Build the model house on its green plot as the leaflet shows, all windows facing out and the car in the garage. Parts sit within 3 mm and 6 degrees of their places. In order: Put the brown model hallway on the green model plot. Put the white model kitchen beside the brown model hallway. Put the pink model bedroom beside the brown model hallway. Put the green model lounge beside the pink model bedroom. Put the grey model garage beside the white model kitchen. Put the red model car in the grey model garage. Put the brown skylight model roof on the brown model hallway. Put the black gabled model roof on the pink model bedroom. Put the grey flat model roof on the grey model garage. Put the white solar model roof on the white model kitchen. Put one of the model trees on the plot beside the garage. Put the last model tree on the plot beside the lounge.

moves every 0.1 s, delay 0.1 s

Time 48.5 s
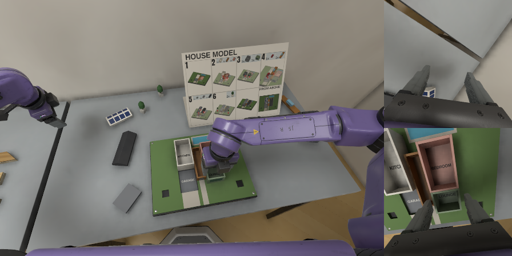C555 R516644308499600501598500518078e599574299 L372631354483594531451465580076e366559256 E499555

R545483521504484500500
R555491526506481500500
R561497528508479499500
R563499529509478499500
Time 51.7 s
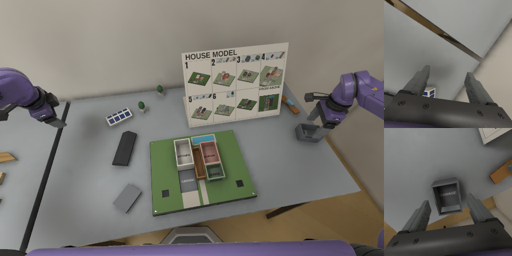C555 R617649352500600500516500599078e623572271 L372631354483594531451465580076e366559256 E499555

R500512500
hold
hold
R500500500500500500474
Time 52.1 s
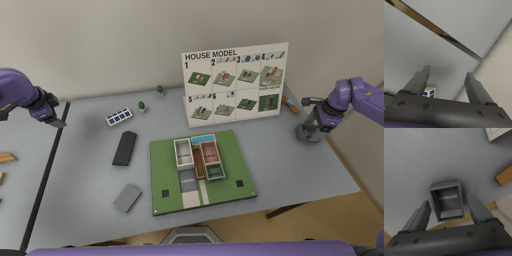C555 R617653352500600500516500599078e622573272 L372631354483594531451465580076e366559256 E499555

hold
hold
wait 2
R499497499
R497492498500501500490
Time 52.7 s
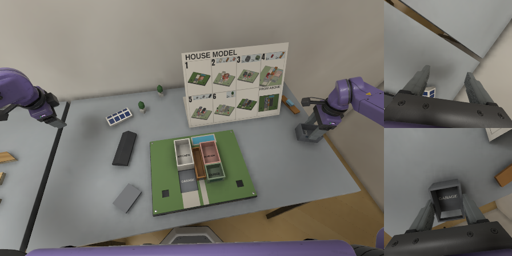C555 R617653352500600500516500599059e622573272 L372631354483594531451465580076e366560256 E499555

R490484496501503500500
R481476493501505499500
R468469487502509499500
R457465483502512499500
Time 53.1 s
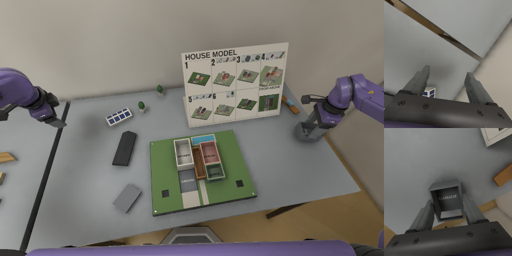C555 R613648351500600501519499598059e623572270 L372631354483594531451465580076e366559256 E499555

R448465480503515500500
R443467478503516500500
R440472476504517500500
R438477475505518500500
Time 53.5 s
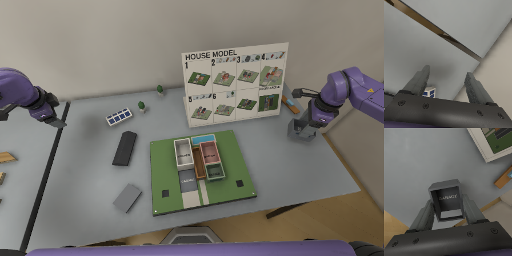C555 R597637345501600504534496594059e625571265 L372631354483594531451465580076e366559257 E499555

R436484475506518501500
R434489475506518502500
R433494474505518503500
R432497474504519504500e494500517
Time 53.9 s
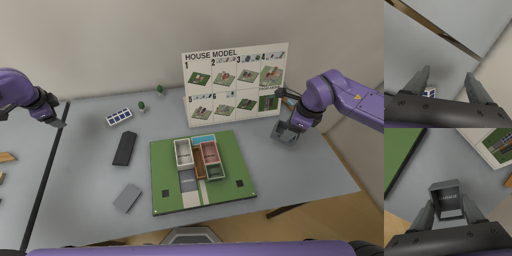C555 R577632337502599511552490584059e626570264 L372631354483594531451465580076e366559257 E499555

R432499473503519505500e491499522
R432500472501519506500
R432500472500519506500
R432500472498519506500
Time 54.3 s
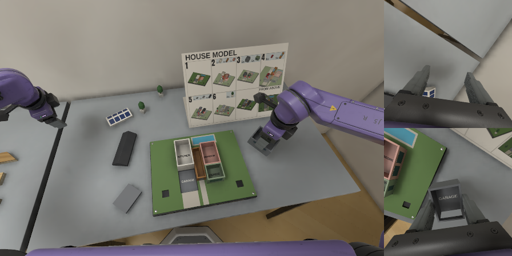C555 R555631328500599514570490571059e623569270 L372631354483594531451465580076e366559257 E499555

R432501472496519505500
R432500472495519504500
R432501471493519503500
R432500471493519502500
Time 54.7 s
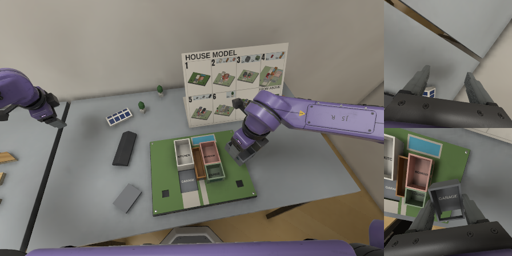C555 R533631319498599510584496555059e614567284 L372631354483594531451465580076e366560257 E499555

R432500470493519501500e445506548
R432500471494519500500e442506544
R433501472495518500500e437508539
R436504473496518499500e435510534
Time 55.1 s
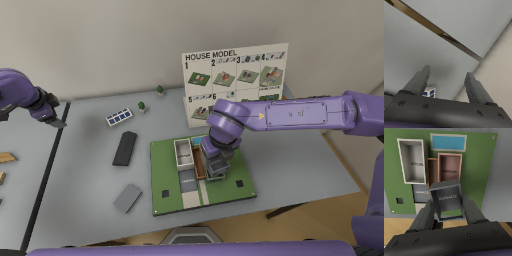C555 R512631310499600504593500536059e598567299 L372631354483594531451465580076e366559257 E499555

R444512476497516499500
R455522481498513500500
R470532487499508501500
R483535493
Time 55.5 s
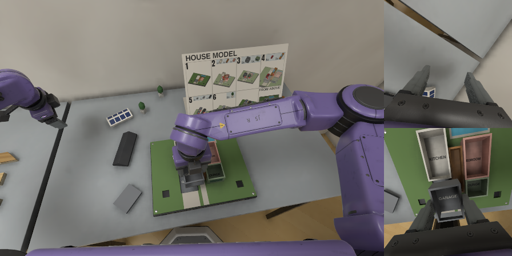C555 R495636303500600501598499520059e579572309 L372632354483594531451465580076e367560257 E499555

R493530497500502500500
R498522499500501500500
hold
R500505500
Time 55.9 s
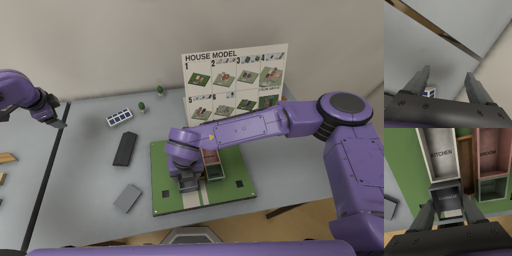C555 R491646301500600500599500517059e574578310 L372632354483594531451465580076e366560257 E499555

hold
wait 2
R501501502
R502501503
R503502504
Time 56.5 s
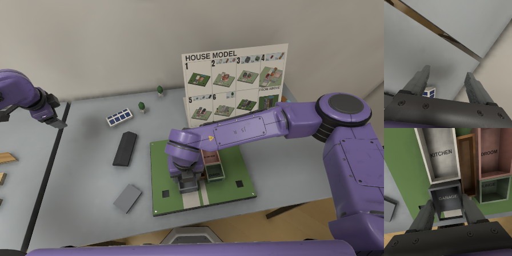C555 R491646302500600500599500517059e574578310 L372632354483594531451465580076e366560257 E499555

R503502503
R502502502
R501502501
R500503500
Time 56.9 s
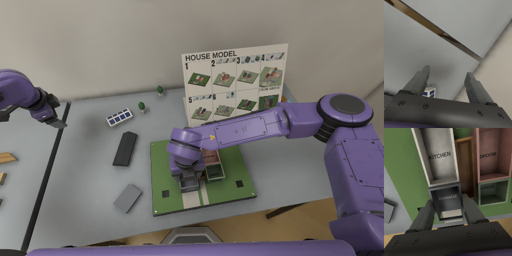C555 R492647303500600500599500517059e575579310 L372632354483594531451465580076e366560257 E499555

R500504500
R500504500
hold
hold
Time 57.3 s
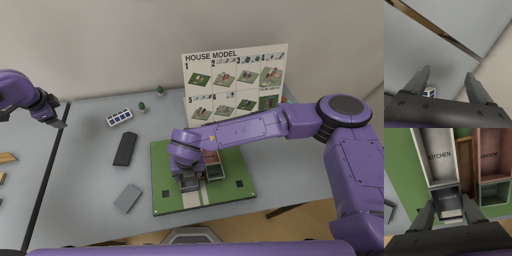C555 R492648303500600500599500517059e575579310 L372632354483594531451465580076e366560257 E499555

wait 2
R500501499
R500503499
R500504499
R500503500500500500510
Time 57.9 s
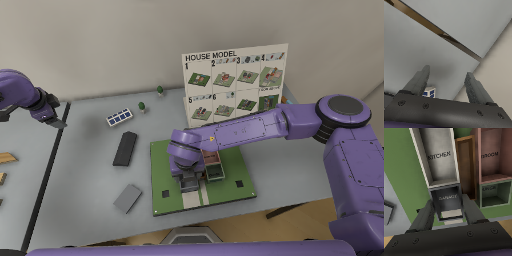C555 R492649303500600500599500517059e575580310 L372632354483594531451465580076e366560257 E499555

R500502500500500500509
hold
hold
R500499500
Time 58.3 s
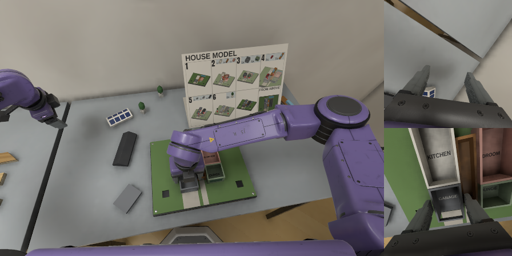C555 R492650303500600500599500517068e574580310 L372632354483594531451465580076e366560257 E499555

R500495500 L502496499
R501490500 L504491497
R504481501501502501500 L508480492
R508474502502505501472 L513471487500499499500
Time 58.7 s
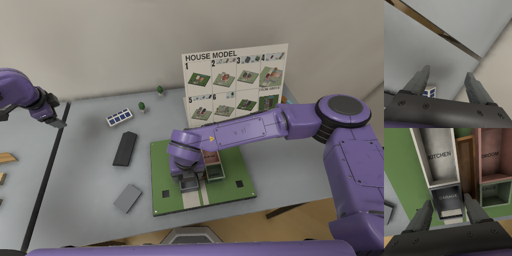C555 R492648303500600500599500517068e575579310 L372630353483594531452465580076e366560256 E499555

R515468505503509501500 L521464480500498498500
R522467507503514501500 L528464474499498497500
R529468510504518502500 L536471467499498497500e492521477
R533471512505521503500 L542480461498498497500e492530479
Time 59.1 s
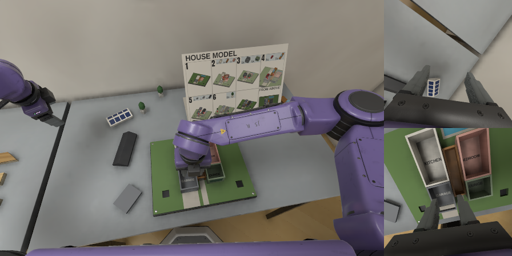C555 R497638304499600503600501506040e580575309 L379620347485594531449466579076e365561251 E499555

R536476512506523503500 L546491457499498496500e493536480
R536480513506523504500 L546499456499497496500e495532482
R536485513506523504500 L542505459499497496500
R537490514506523505500 L537508464
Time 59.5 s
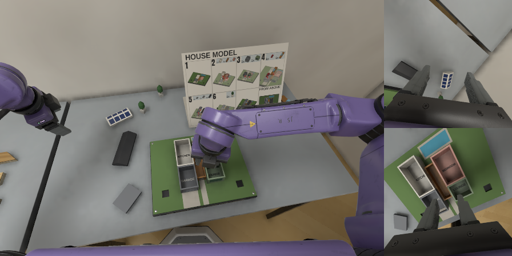C555 R508630308496599511598506482040e593571303 L393616334488595530446469578076e362570244 E499555

R537494515506523505500 L528508474499498498500
R537496516506524505500 L519507482499499498500
R536498517505524505500 L511505490
R537499518504524504500 L505503495499500499500
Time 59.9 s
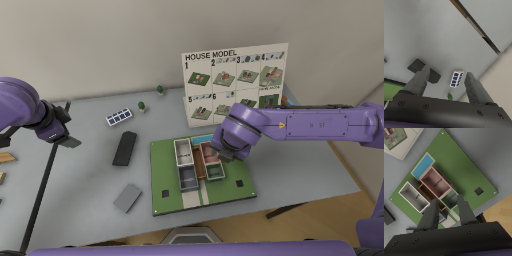C555 R520628313494598518589514457040e605571294 L402618325489595529444470577076e362576240 E499555

R537500518502524504500
R539500517502524503500
R540500514501525502500
R542500511501525502500
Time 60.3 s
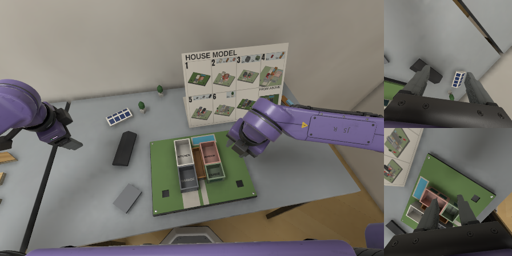C555 R532627319495597523574519436040e615573284 L403619325490595528444471577076e362577240 E499555

R542500508500525501500
R542500507500525501500
R542501507500524501500
R542502508501524502500
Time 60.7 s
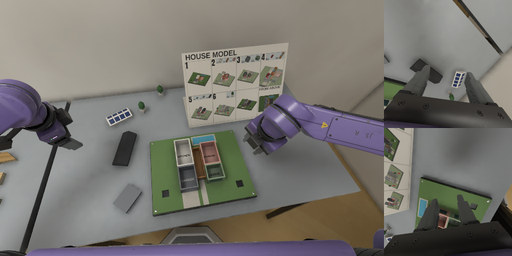C555 R546628322499597524553521418040e621573274 L403619325490595528444471577076e362577240 E499555

R541503509502524502500
R541505510502525503500
R540506511503525503500
R540506512503524504500
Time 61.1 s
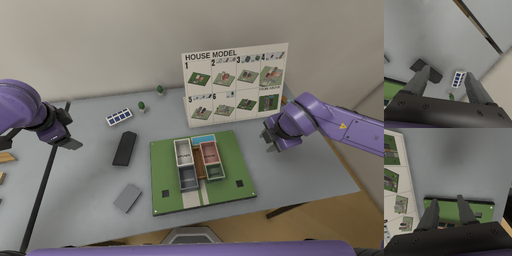C555 R559629325503597525528524407040e626574264 L403618325490595528444471577076e362577240 E499555

R537506511504522504500
R532505510503519504500
R524504507503514503500
R516502505502510502500
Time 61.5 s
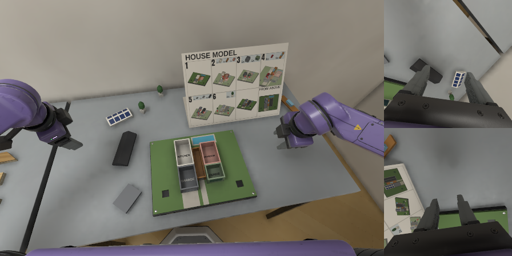C555 R571631328505596528504528404040e628575256 L403618325490595528444471577076e362577240 E499555

R509501503
hold
hold
hold
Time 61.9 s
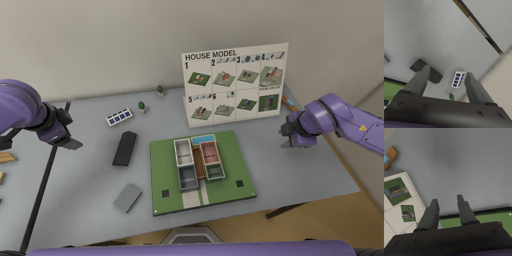C555 R574631329505596529497529404040e629575253 L403619325490595528444471577076e362576240 E499555

R500500500 B500500500
B496500494
B488500484
B478501469
R501499496 L501498497 B470501453
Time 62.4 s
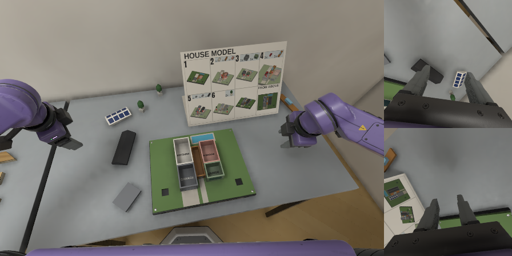C555 R574631329506596528497529404040e629575254 L403619324490596528444472578076e362576239 E499555

R502499496 B462503440
L502498499 B455504430
R502500499 B449505423
R501499498 L501499500 B445505420
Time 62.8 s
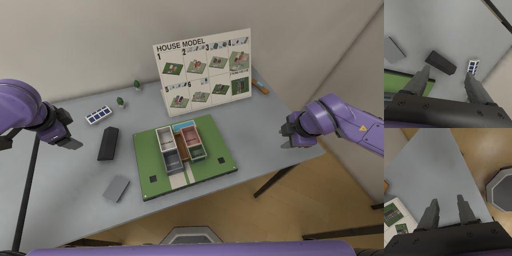C555 R574631329505596529497529404040e628575258 L403618325490595528444471577076e361576239 E499555

R500498498500501500500 B441506416
B439507414
R500499499 B438507415
B439506420
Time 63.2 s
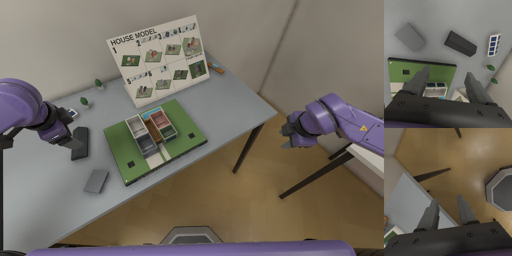C555 R574631329506596529497529404040e627575260 L403618325490595528444471577076e361575240 E499555

B442506424
B446506429
B450505436
L499501501 B456504447
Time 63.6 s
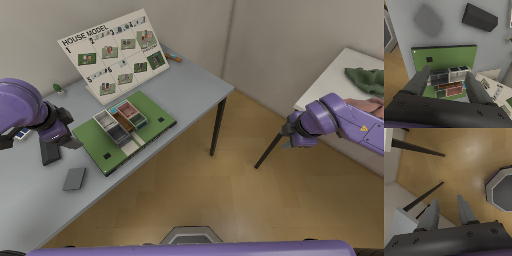C555 R574631329506596529497529404040e628575259 L403618325490595528444471577076e361575241 E499555

R498500501 L498501500 B464503456
B472503466
R498501503 B480502477
R498501503500499500500 B489502489
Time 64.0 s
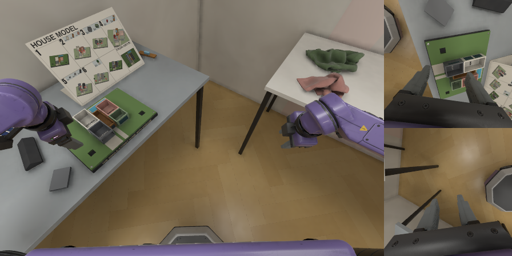C555 R574631329506596529497529404040e628575256 L403618325490595528444471577076e361576241 E499555

L499501501 B499502498
B509502499
B519502495
B528501489
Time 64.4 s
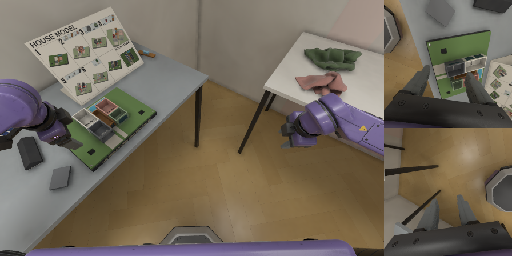C555 R574631330505595529497530404040e629576252 L403618325490595529444471577076e362576241 E499555

B536501484
B544500483
L500500501 B551500484
B558499483
